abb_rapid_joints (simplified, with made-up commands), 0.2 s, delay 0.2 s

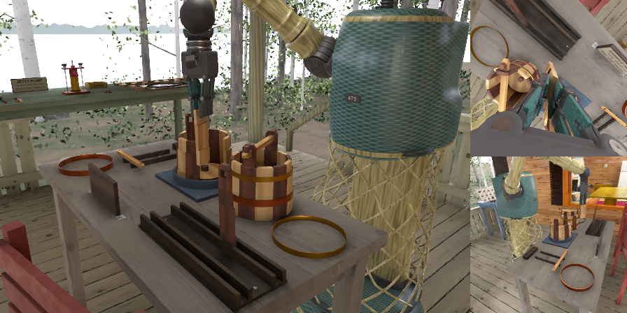R joints 134 25 43 99 -49 -64 28, 751 -100 1073, 0 3 -100, 34 -94 -3, 11. Torso joints 623. Base. Camera 1326 687 1271, -63 -71 -32, -75 66 1
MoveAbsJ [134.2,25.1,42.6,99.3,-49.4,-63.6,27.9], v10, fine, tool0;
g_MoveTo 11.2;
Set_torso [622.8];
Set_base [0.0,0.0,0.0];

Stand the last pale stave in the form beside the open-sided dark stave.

MoveAbsJ [144.3,31.4,36.2,111.0,-49.0,-62.0,44.8], v300, fine, tool0;
g_MoveTo 0.0;
